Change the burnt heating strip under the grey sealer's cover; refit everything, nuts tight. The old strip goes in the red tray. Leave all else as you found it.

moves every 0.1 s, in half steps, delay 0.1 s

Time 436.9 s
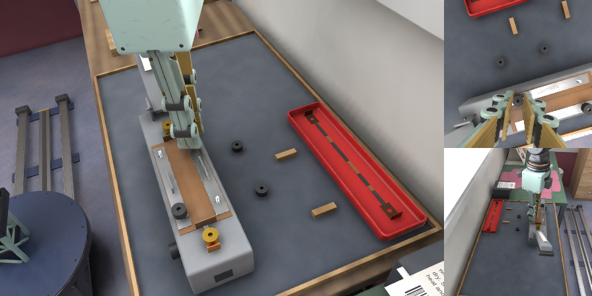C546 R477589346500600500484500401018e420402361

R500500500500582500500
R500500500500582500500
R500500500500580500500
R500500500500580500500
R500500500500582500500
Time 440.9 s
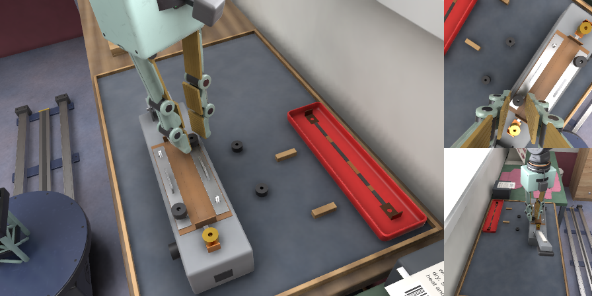C546 R477589346500600500430500429028e420402361

R500500500500418500500
R500500500500418500500
R500500500500418500500
R500500500500420500500
R500500500500420500500
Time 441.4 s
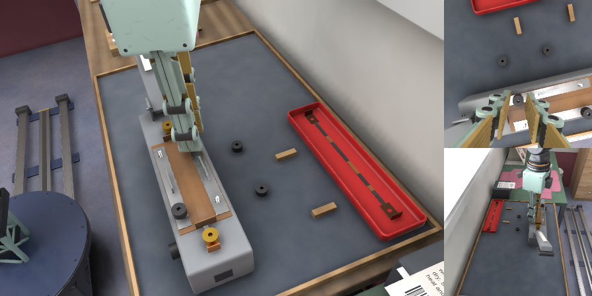C546 R477589346500600500505500400028e420402361

R500500500500418500500
R500500500500418500500
R500500500500418500500
R500500500500420500500
R500500500499420498500
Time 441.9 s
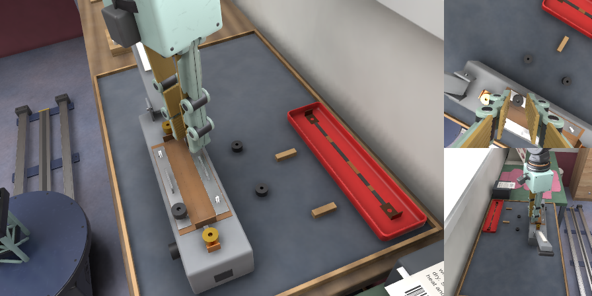C546 R477589346500600500572500431028e420402361

R500500500499420498500
R500500500500418500500
R500500500500418500500
R500500500500418500500
R500498500500418500500
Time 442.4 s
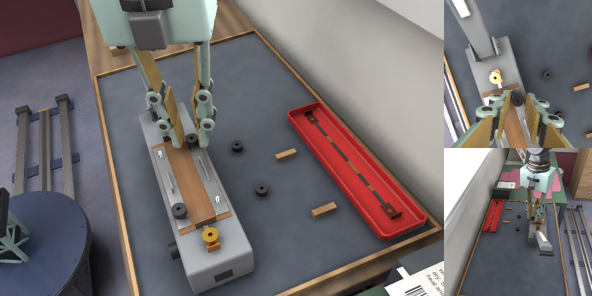C546 R477589346500600500600500499028e420402361

R502500499500418500500
R500500500500420500500
R500500500500430500500
R500500500500458500500
hold
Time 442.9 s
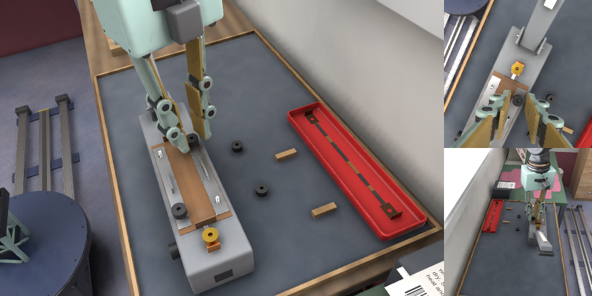C546 R477589346500600500576500566028e420402361

hold
R500500500500502500472
hold
hold
hold
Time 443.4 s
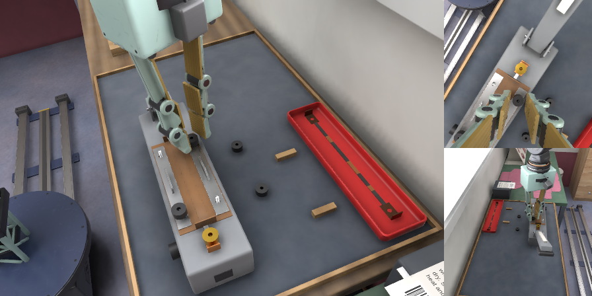C546 R477589346500600500571500570026e420402361

hold
hold
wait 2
R500500500500534500500
R500500500500566500500
R500500500500580500500
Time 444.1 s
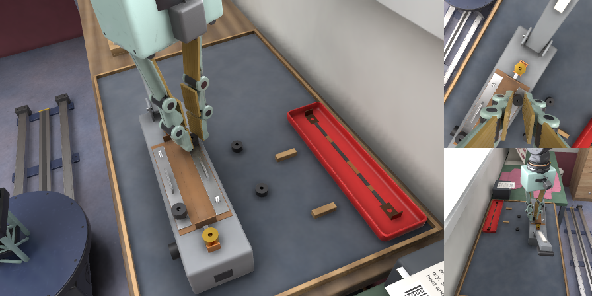C546 R477589346500600500578500563018e420402361

R500500500500582500500
R500500500500582500500
R500500500500582500500
R500500500500582500500
R500500500500582500500
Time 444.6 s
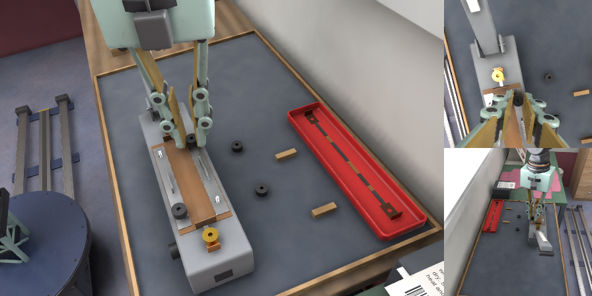C546 R477589346500600500600500493018e420402361

R500500500500582500500
R500500500500580500500
R500500500500580500500
R500500500500582500500
R500500500500582500500
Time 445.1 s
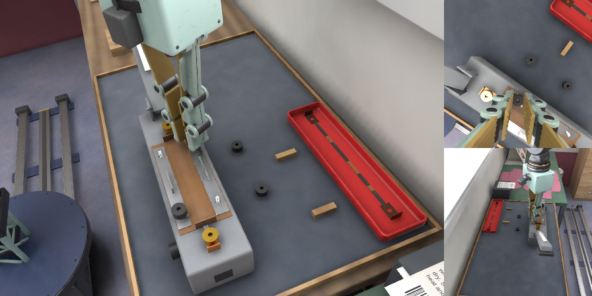C546 R477589346500600500568500427018e420402361

R500500500500582500500
R500500500500580500500
R500500500500580500500
R500500500500582500500
R500500500500582500500
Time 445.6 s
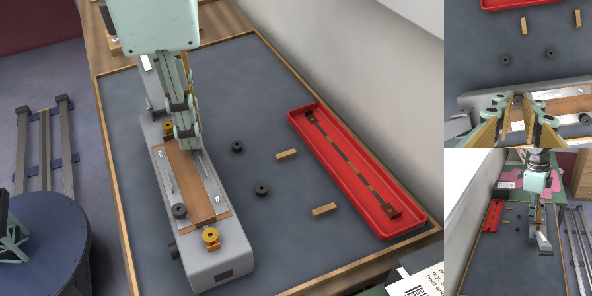C546 R477589346500600500507500400018e420402361

R500500500500582500500
R500500500500582500500
R500500500500582500500
R500500500500580500500
R500500500500580500500
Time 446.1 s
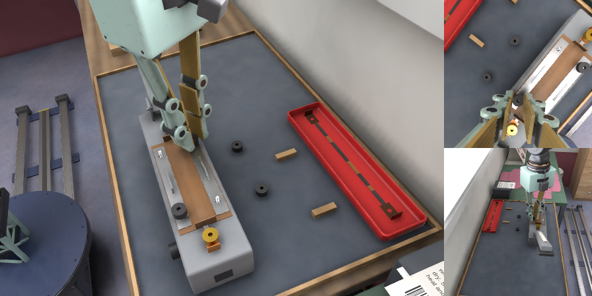C546 R477589346500600500431500428018e420402361

R500500500500582500500
R500500500500582500500
R500500500500582500500
R500500500500582500500
R500500500500582500500
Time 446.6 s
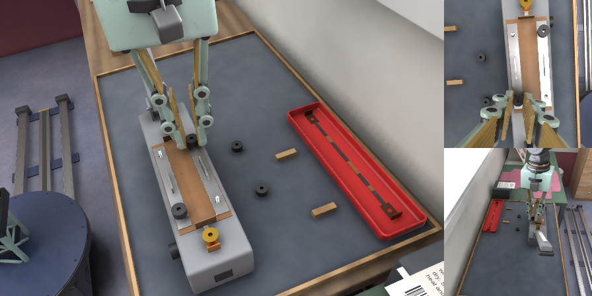C546 R477589346500600500400500495018e420402361

R500500500500580500500
R500500500500580500500
R500500500500582500500
R500500500500582500500
R500500500500582500500
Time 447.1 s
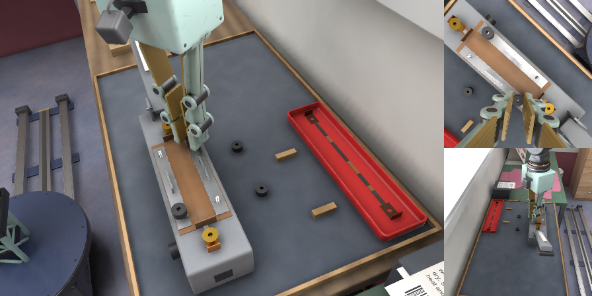C546 R477589346500600500424500565018e420402361

R500500500500582500500
R500500500500580500500
R500500500500580500510
R500500500500560500509
R500500500500528500500
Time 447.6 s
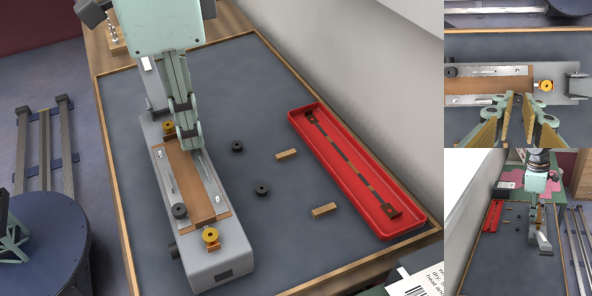C546 R477589346500600500489500599018e420402361

hold
hold
R500500500500478500500
R500500500500446500500
R500500500500424500500
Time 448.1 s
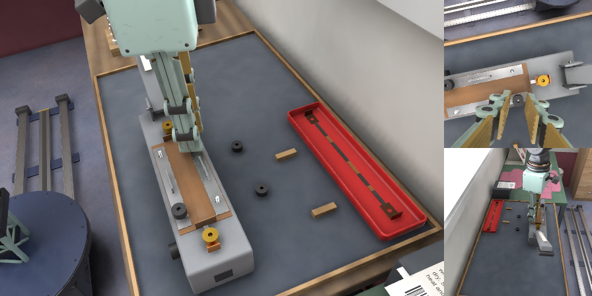C546 R477589346500600500500500600027e420402361

R500500500500418500500
R500500500500418500500
R500500500500420500500
R500500500500420500500
R500500500500418500500
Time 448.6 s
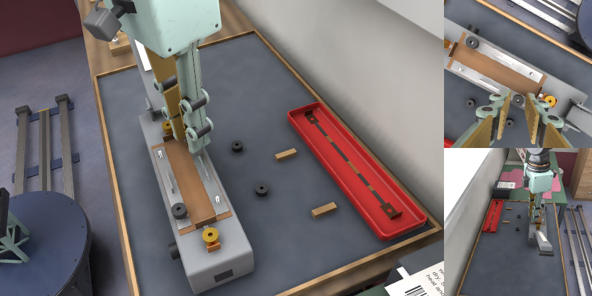C546 R477589346500600500430500572027e420402361

R500500500500418500500
R500500500500418500500
R500500500500420500500
R500500500500420500500
R500500500500418500500
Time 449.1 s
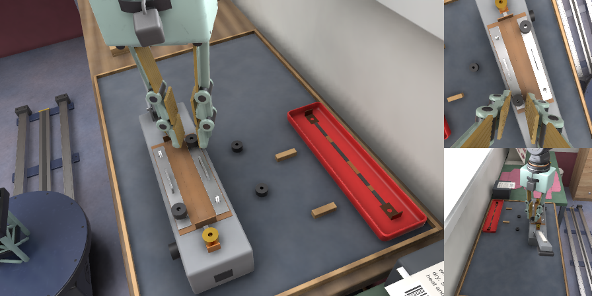C546 R477589346500600500400500504027e420402361

R500500500500418500500
R500500500500418500500
R500500500500420500500
R500500500500420500500
R500500500500418500500
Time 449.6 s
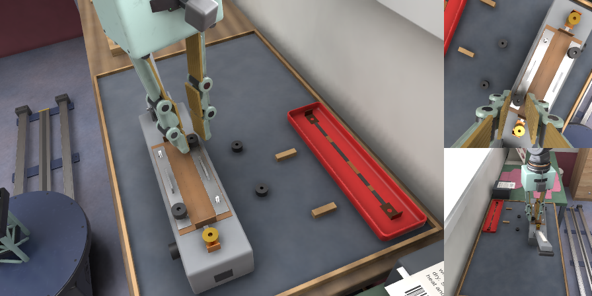C546 R477589346500600500424500435027e420402361

R500500500500418500500
R500500500500418500500
R500500500500422500500
R500500500500446500500
R500500500500478500500
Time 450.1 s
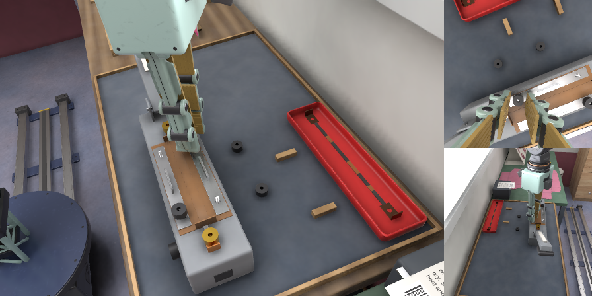C546 R477589346500600500489500401027e420402361

hold
R500500500500502500473
hold
R500500500500500500500
hold
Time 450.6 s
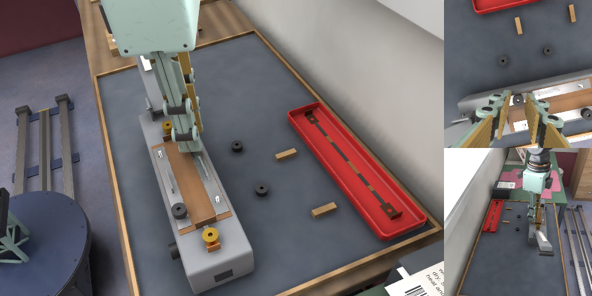C546 R477589346500600500499500400025e420402361

hold
hold
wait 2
R500498500500534500500
R500498500500568500500
R500498500500582500500
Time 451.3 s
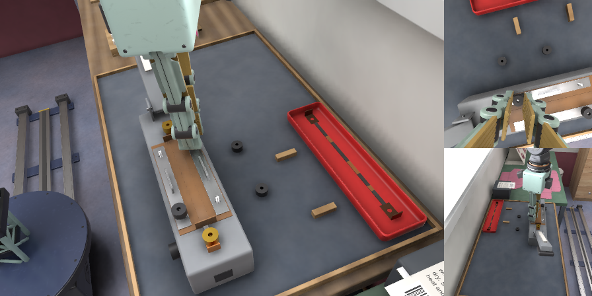C546 R477589346500600500490500401018e420402361

R500498500500584500500
R500498500500584500500
R500498500500582500500
R500498500500582500500
R500498500500584500500
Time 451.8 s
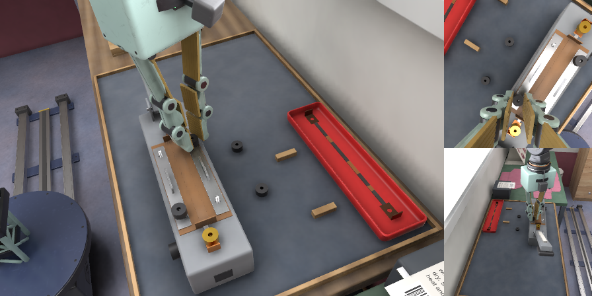C546 R477589346500600500424500435018e420402361

R500498500500584500500
R500498500500582500500
R500498500500582500500
R500498500500582500500
R500498500500584500500
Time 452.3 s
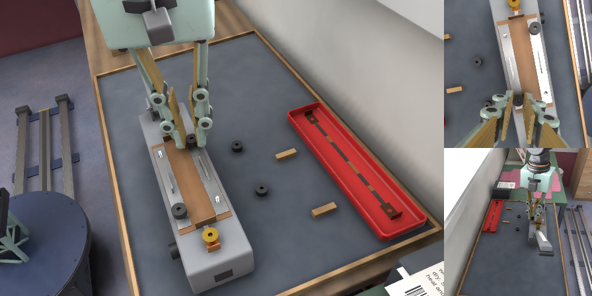C546 R477589346500600500400500507018e420402361

R500498500500584500500
R500498500500578500500
R500498500500572500500
R500498500500568500500
R500498500500566500500
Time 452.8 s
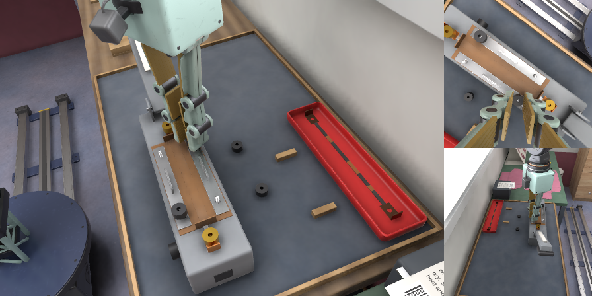C546 R477589346500600500430500572018e420402361

R500498500500566500500
R500498500500566500500
R500498500500550500500
R500498500500526500500
hold
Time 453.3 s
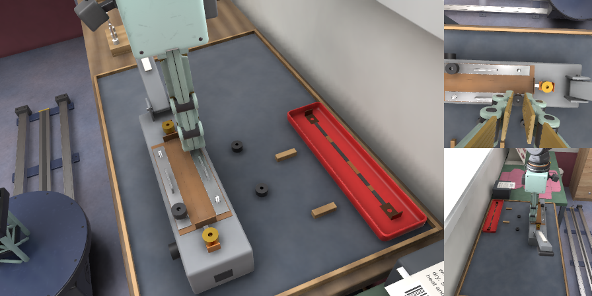C546 R477589346500600500479500598019e420402361

hold
hold
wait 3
R498498501500530500500
R498498501500554500500
R500498500500542500500
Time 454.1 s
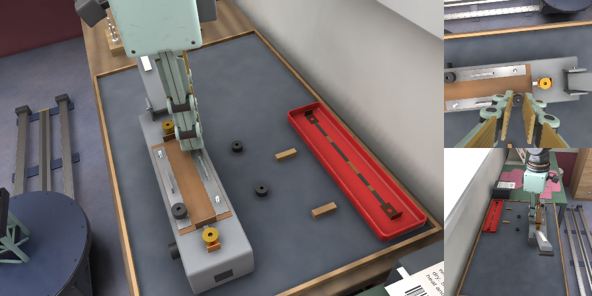C546 R477589346500600500489500599019e420402361

R500498500500516500500
hold
hold
R500498500500500500510
R500498500500500500509
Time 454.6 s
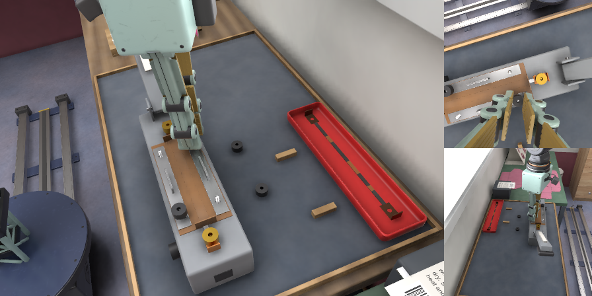C546 R477589346500600500508500600018e420402361

hold
hold
hold
hold
R500500500500496500500
R500500500500468500500
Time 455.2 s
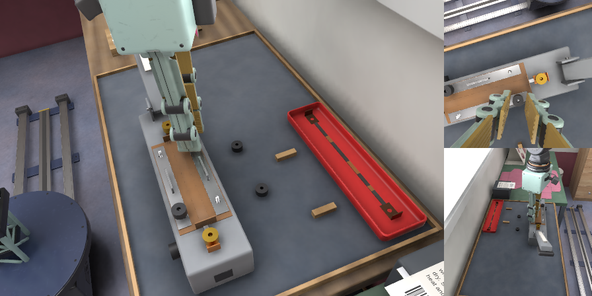C546 R477589346500600500508500600028e420402361

R500500500500436500500
R500500500500420500500
R500500500500418500500
R500500500500418500500
R500500500500418500500
